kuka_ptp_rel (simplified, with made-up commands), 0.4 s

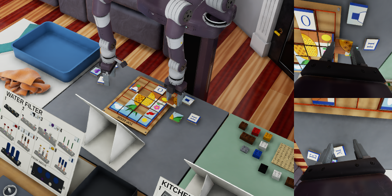R joints 4 65 24 101 -2 -10 74, 352 -207 54, 0 1 -100, 97 25 0, 62. L joints -12 48 51 92 3 -12 5, 303 140 64, -1 1 -100, 7 100 1, 50. Torso joints 811. Base. Camera 1512 750 1389, -60 -38 -70, -56 83 3

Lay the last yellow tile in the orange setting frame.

R: PTP_REL {A1 9.43, A2 -0.11, A3 1.11, A4 0.38, A5 -1.06, A6 -1.38, A7 -12.38}
L: PTP_REL {A1 -15.49, A2 1.83, A3 -2.57, A4 -3.28, A5 0.95, A6 3.70, A7 -23.33}
L: GRIP(46.0)
